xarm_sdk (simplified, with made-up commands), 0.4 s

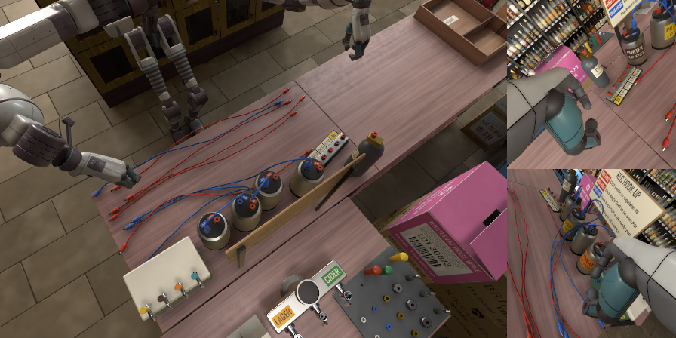R 741 -463 328, 0 0 -100, 73 68 0, 10, tips 24 36 133, 26 80 135, 8 54 93. L 739 525 328, -1 0 -100, -95 30 1, 11, tips 24 -36 133, 26 -80 135, 8 -54 93. Base. Camera 1226 -348 1184, -31 27 -91, 58 81 4
right.set_servo_cartesian([740.6, -462.8, 327.9, -179.8, 0.2, 132.8])
right.set_gripper_position(74)
right.move_thumb(24.1, 36.4, 133.3)
right.move_index(26.0, 80.1, 135.1)
right.move_middle(8.2, 54.3, 92.5)
left.set_servo_cartesian([739.5, 525.1, 327.9, 179.6, 0.1, -107.6])
left.set_gripper_position(75)
left.move_thumb(24.5, -36.3, 133.2)
left.move_index(26.3, -80.0, 135.2)
left.move_middle(8.3, -54.4, 92.8)
base.move(0.0, 0.0, 0.0)

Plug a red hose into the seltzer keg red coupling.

right.set_servo_cartesian([739.9, -463.6, 328.0, -179.9, 0.2, 132.8])
right.set_gripper_position(76)
right.move_thumb(24.1, 36.5, 133.3)
right.move_index(26.2, 80.6, 134.9)
right.move_middle(8.2, 54.4, 92.7)
left.set_servo_cartesian([738.7, 524.3, 328.6, 179.6, 0.1, -107.6])
left.move_thumb(24.2, -36.6, 132.6)
left.move_index(26.4, -80.2, 135.3)
left.move_middle(8.3, -54.3, 93.1)
base.move(-3.0, -57.9, 0.0)
